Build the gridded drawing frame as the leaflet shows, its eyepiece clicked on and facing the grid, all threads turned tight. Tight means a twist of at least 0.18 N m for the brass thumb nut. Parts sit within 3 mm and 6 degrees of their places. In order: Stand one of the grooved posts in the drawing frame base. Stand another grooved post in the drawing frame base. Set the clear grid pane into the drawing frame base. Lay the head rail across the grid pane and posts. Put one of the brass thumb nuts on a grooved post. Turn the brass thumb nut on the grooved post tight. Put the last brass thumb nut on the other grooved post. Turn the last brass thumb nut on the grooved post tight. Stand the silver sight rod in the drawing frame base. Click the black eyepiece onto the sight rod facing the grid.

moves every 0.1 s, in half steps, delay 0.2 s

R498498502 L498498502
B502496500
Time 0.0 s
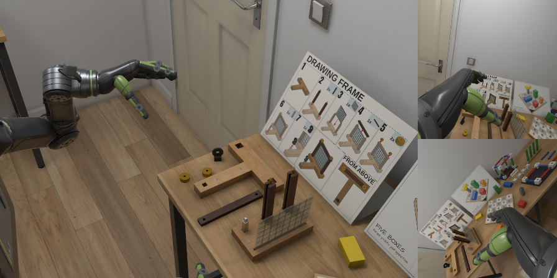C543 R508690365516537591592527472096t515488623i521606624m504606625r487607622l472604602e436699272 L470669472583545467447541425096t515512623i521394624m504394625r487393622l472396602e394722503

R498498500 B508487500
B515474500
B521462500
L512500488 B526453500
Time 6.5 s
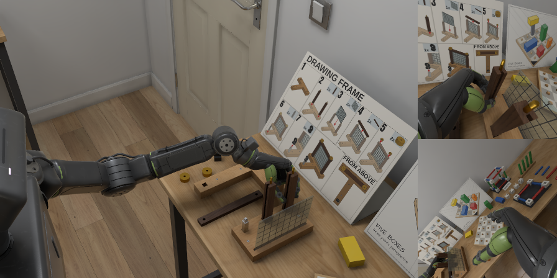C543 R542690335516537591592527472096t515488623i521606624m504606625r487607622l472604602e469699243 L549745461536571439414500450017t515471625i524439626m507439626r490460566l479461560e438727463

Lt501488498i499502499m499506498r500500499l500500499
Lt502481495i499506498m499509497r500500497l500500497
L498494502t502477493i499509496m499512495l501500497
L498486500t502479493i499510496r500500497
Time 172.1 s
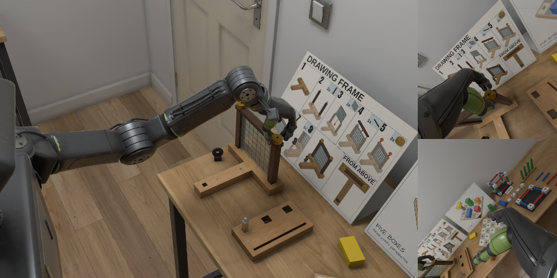C543 R542676335516537591592527472096t515488623i521606624m504606625r487607622l472604602e469685243 L542715485499600499415499447031t516476624i524431625m506429626r490457556l478458551e453697462

L498498500500408500500t499501500i500499500r500502506l501502505
L498496500500414500500i500499500r500501504l501501504
L498496500502446502500i500499500m500501499
Lr500500502l500500502
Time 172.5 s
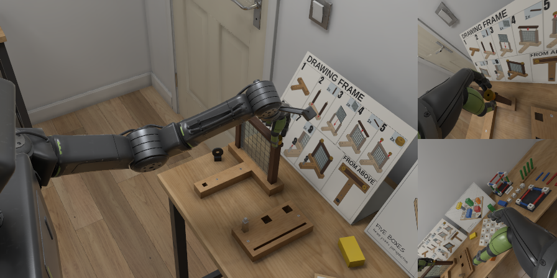C543 R542676335516537591592527472096t515488623i521606624m504606625r487607622l472604602e469685243 L542715485501600499468500405033t516477624i524430625m506428626r490459559l478460553e462693453

L496498501500498500500
Lt499496500i500504500m500505500r500500504l500501504
Lm500504500
Lt500496500i500504500m500504500
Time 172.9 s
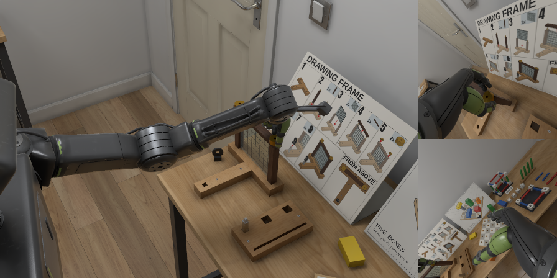C543 R542676335516537591592527472096t515488623i521606624m504606625r487607622l472604602e469685243 L542714485500600500492500400033t516477624i524429625m506429625r490460563l478460556e467688449

Lt500502500i500504500m500504500
Lt500496499i499501500m500502499
Lt501485496i499505498m500507497r500500498l501499498
Lt502475492i499509496m500511495r500500497
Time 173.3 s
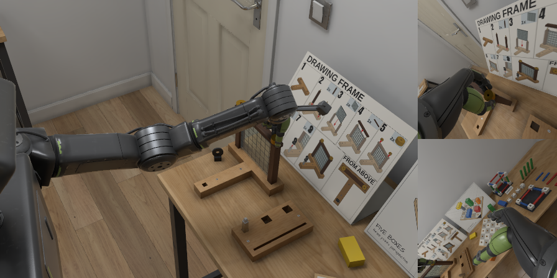C543 R542676335516537591592527472096t515488623i521606624m504606625r487607622l472604602e469685243 L542714485500600500492500400026t515474624i524434625m506433625r490460566l478461560e467688449

Lt502476492i499510497m500512495r500500497l501500497
L496498501500502500500t502476492i499510497m499513495r500500497l500500497
L496498501500516500500t501484496i499507499m499510497r500500497
L496498501500530500500t501485496i499506499r500500497l500500498
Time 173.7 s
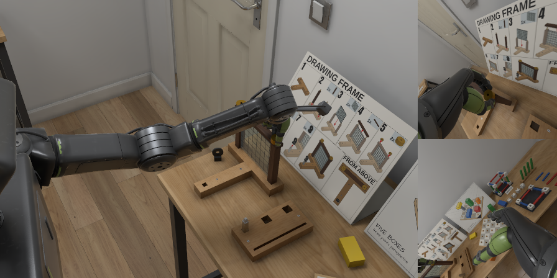C543 R542676335516537591592527472096t515488623i521606624m504606625r487607622l472604602e469685243 L543715485500600500491500400021t515471623i524436624m507433625r490460563l479460557e467688449

L495498503500538500500r500500497l501499498
L497498504500540500500l501499498
L498498502500538498500t498483495i498507498r500499497l500499498e476516526
L496498501498538498500t497484495i499506498m501508497l500500498
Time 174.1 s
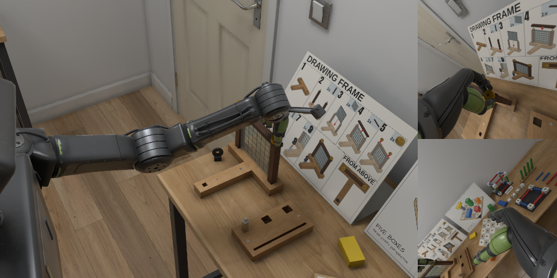C543 R542676335516537591592527472096t515488623i521606624m504606625r487607622l472604602e469685243 L542714485500600500469500405021t518471624i524436625m505434625r490460559l479460554e463693453

L496498501500540500500t497482494i499508497m500509496l500499498
L498500502500538500500t497479493i499509497m500511496r499499499l500499499
L497498504500528500500t497477492i498510497m500512495
L497498504500518500500r500498499
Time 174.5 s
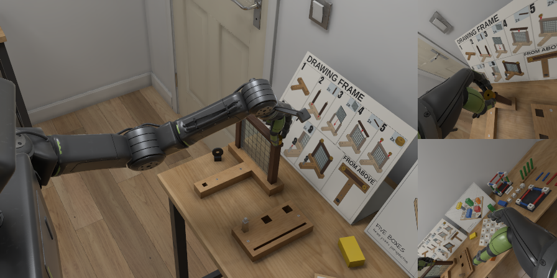C543 R542676335516537591592527472096t515488623i521606624m504606625r487607622l472604602e469685243 L542715484500600500446500416021t518471624i524436625m506434625r490459557l479459552e459696457

L497498504500514500500
L496498501498512500500t496477492
L496498501500512500500
L497498504500514498500
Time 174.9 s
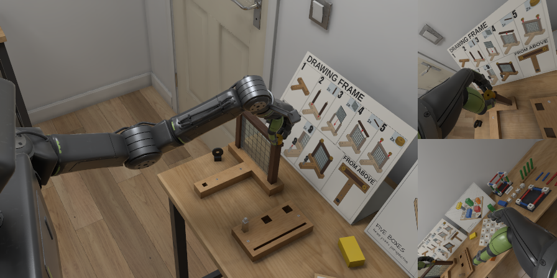C543 R542676335516537591592527472096t515488623i521606624m504606625r487607622l472604602e469685243 L543715485500600500433500426020t518471624i523437625m506435625r490457556l478458551e456697459

L497498504500514498500
L495498503500512500500
L495498503500512500500t495477491r499500500
L497498504500514500500
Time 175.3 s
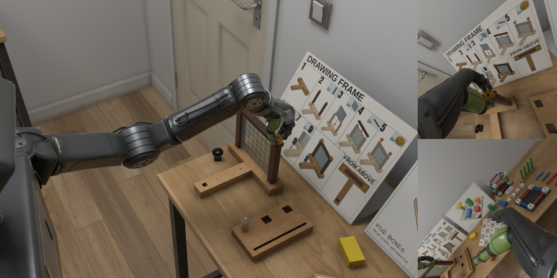C543 R542676335516537591592527472096t515488623i521606624m504606625r487607622l472604602e469685243 L543715484500600500426500432020t518471624i523437625m506435625r490457556l478458551e455697460

L498498502500498500500
Lt494478492
hold
hold
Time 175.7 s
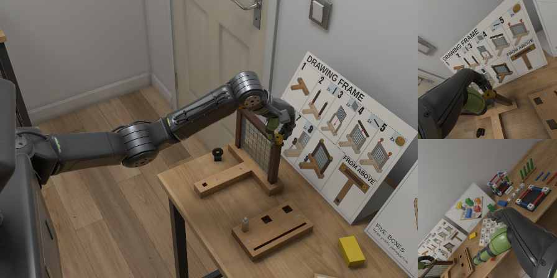C543 R542676335516537591592527472096t515488623i521606624m504606625r487607622l472604602e469685243 L543714485500600500423500436020t518470624i523436625m506434625r490457556l478458551e455697461

hold
L493498503500502500500
L493500503500504500500
L493500503500510500500t494478492i499509497
L495500505500516500500
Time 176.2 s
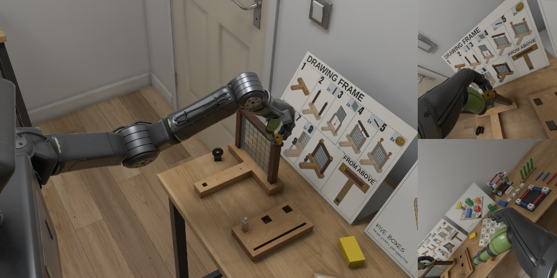C543 R542676335516537591592527472096t515488623i521606624m504606625r487607622l472604602e469685243 L542714484500600500424500435020t517471624i523437625m506434625r490457556l478458551e455697460

L495500505500520500500
L495500503500522500500
L495500503500522500500
L495500503500522500500t493478491
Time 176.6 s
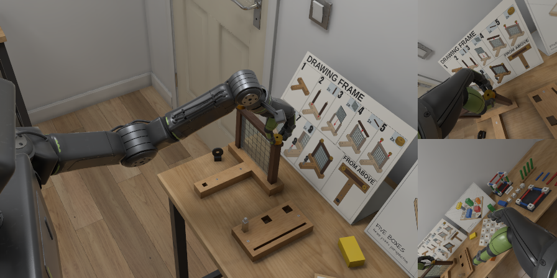C543 R542676335516537591592527472096t515488623i521606624m504606625r487607622l472604602e469685243 L542714484500600500417500445020t517471624i524437625m506434625r490457556l478458551e453698462

L495500503500522500500
L495500503500520500500
L495500505500514500500
hold
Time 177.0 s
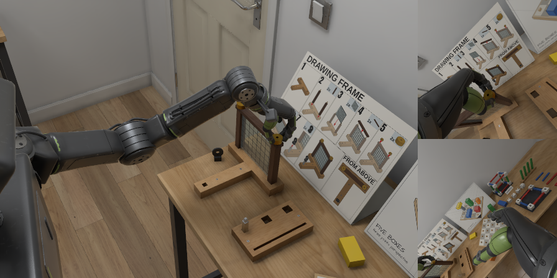C543 R542676335516537591592527472096t515488623i521606624m504606625r487607622l472604602e469685243 L542714484500600500409500458020t517470623i524437625m506434625r490457556l478458551e452697463

Lt492478492
hold
L495500503500502500500
L495500503500510500500
L495500505500518500500t491478492
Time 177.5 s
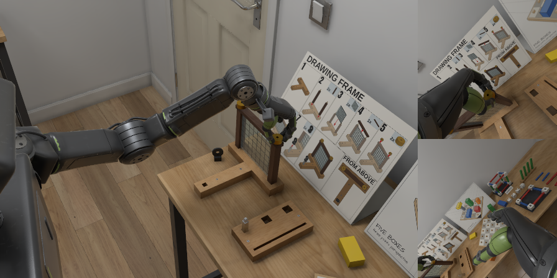C543 R542676335516537591592527472096t515488623i521606624m504606625r487607622l472604602e469685243 L542714484500600500408500461020t517470623i524437625m506434625r490457556l478458551e452697464

L495500505500522500500
L495500505500520500500
L495500505500514500500
hold
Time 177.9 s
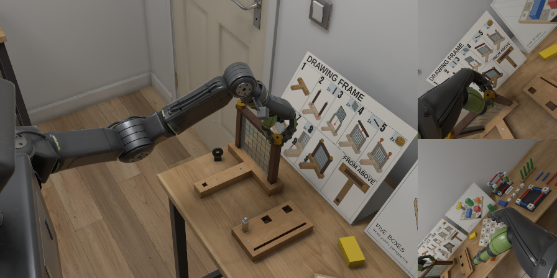C543 R542676335516537591592527472096t515488623i521606624m504606625r487607622l472604602e469685243 L542714484500600500404500472020t517470624i524437624m506434625r490457556l478458551e451697464

hold
L498498502500500500500t490478491
hold
hold
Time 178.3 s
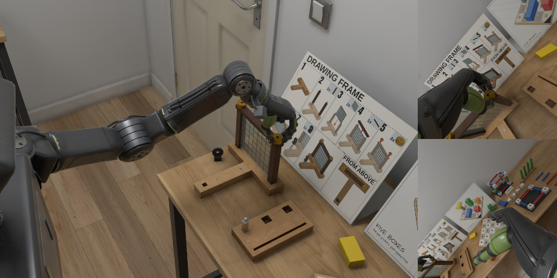C543 R542676335516537591592527472096t515488623i521606624m504606625r487607622l472604602e469685243 L542714484500600500403500476020t517470624i524437624m506434625r490457556l478458551e451696465

hold
Lt493482494i499507498m500511496
Lt496492498i499503499m500505498
Lt500501500i500499500m500499500
Lt500503500i500497500m500497500
Lt499504500i500496500m500496500
Lt498508500i500492500m501493500r500501504l500501501
Li500492500m501496500l501502505
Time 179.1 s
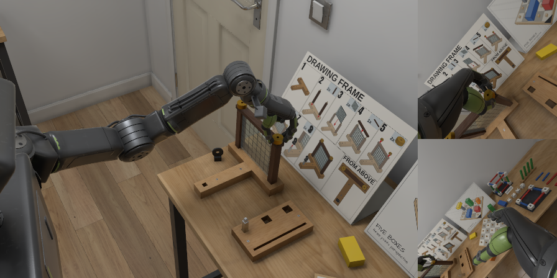C543 R542676335516537591592527472096t515488623i521606624m504606625r487607622l472604602e469685243 L542714484500600500403500476024t517472624i524435625m505432625r490457556l478458551e451696465

Li500495500r501503504l500501504
Lt499504500i500496500m500497500r500501505l500501503
L496486499t499504501i500497501r500501505l500500502
L494470501t499504501i500496501m500496500r500500504
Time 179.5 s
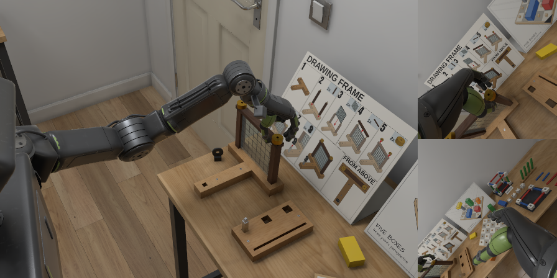C543 R542676335516537591592527472096t515488623i521606624m504606625r487607622l472604602e469685243 L542714485500600500403500476038t516480624i524426625m506426625r490459560l478460555e451696465

L487458494494498499500t500514500i500486500m500486500l501500502
L481456481488496496500t500524500i500476500m500475500r500500501
L479466478488496496500t500526498i500476499m500474500r500500501l500500502
L480480483490496496500
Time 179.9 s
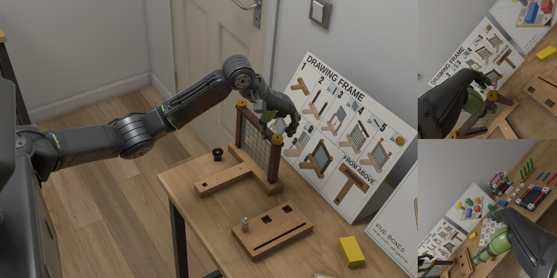C543 R542676335516537591592527472096t515488623i521606624m504606625r487607622l472604602e469685243 L541709484500600498403500476052t515487625i524419626m506419625r490460565l478460557e452694466

L487490490i499495498
Ll501501501
hold
L498498500498500500500
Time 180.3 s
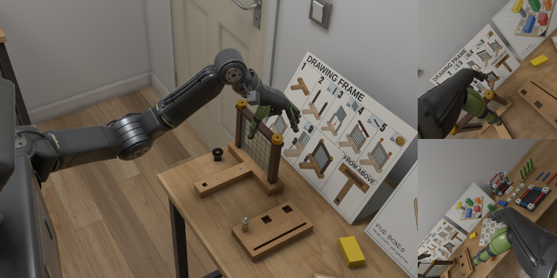C543 R542676335516537591592527472096t515488623i521606624m504606625r487607622l472604602e469685243 L538704480503600492404501473096t515512623i524396625m506394625r490460566l478460559e450696466

hold
hold
hold
Lm500505500
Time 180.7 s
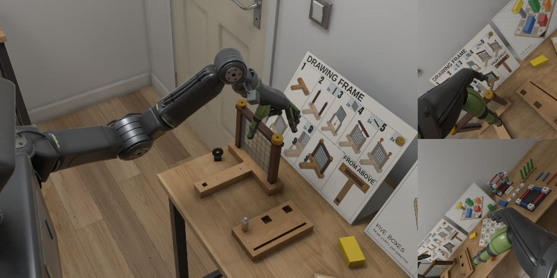C543 R542676335516537591592527472096t515488623i521606624m504606625r487607622l472604602e469685243 L538704480503600491404501473096t515513623i523399626m506393625r490460566l479461560e451696466

Li497495498m499526496
Li494496498m499551478
Li493496498m500553455
Lm501532460
Lm501510478
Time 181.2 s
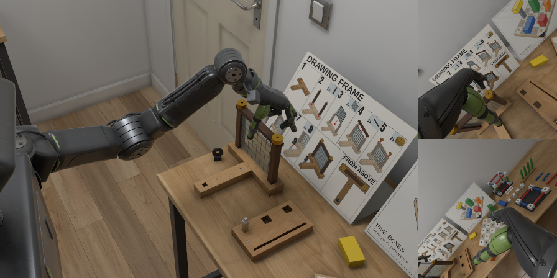C543 R542676335516537591592527472096t515488623i521606624m504606625r487607622l472604602e469685243 L538704480503600491404501473080t515513623i518398625m505436612r490460566l479461560e451696466

Lm501502493
Lm500501494
hold
L494500497t500489502i499506501
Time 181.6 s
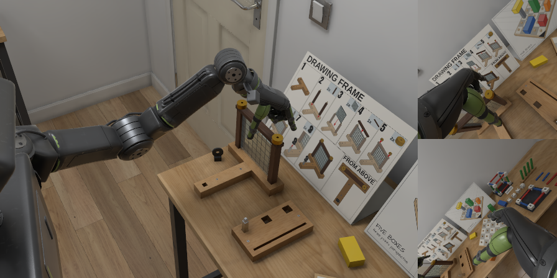C543 R542676335516537591592527472096t515488623i521606624m504606625r487607622l472604602e469685243 L538704480503600491404501473071t515513623i515397625m506456579r490460566l479461560e451696466

L485506481494496497500t500483502i500512501
L472514461489492494500t500485501i500510500
L458522445483490493500t500490500i500506499
L447526437479490493500t500490499i500507499
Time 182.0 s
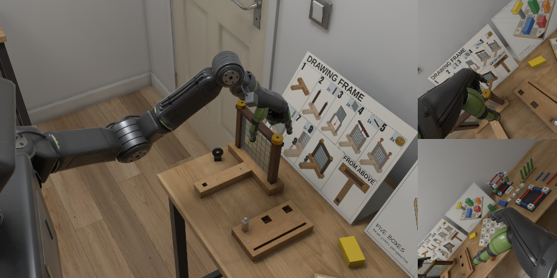C543 R542676335516537591592527472096t515488623i521606624m504606625r487607622l472604602e469685243 L536706477505599489404501471052t515499625i515408627m506457575r490460566l479461560e449698466

L444532432477490492500t500487500i500510500
L444538432477490490500t500488500i500511500
L447548437475488490500t500490500i500511500
L452556444473488492500t500499500i500503500
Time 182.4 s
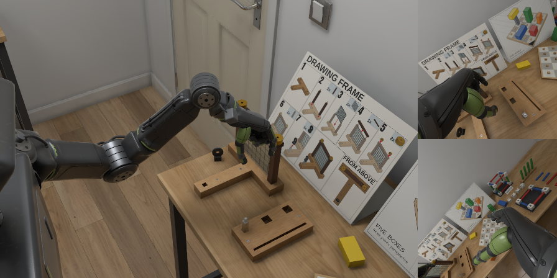C543 R542676335516537591592527473096t515488623i521606624m504606625r487607622l472604602e469685243 L526712462512596475407502463033t515486624i515418626m506457575r490460566l479461560e440712462

L464570458473490492500t501490498i501511498m500500498r500500498l500499498
L476582474475490490500t500501500i500502500m500499500r500499500l500499500
L488590486477490492500t501491498i501511498m500500499r500500499l500500499
L497586491481492493500t500502501i500499501m500500501r500500501l500500501
